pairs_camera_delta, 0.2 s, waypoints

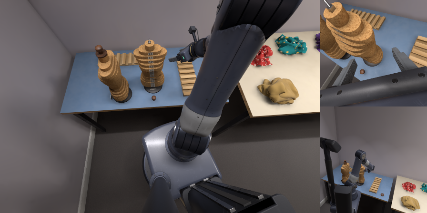R 88 -277 705, -54 -15 83, 69 -65 33, 82. Base. Camera 876, 0 -42 -91

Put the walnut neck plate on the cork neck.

position x=+80 y=+34 z=+50 rotation rx=+1.0 ry=+1.4 rz=+1.3 | base forward=+0 left=+0 turn_left=+0.0
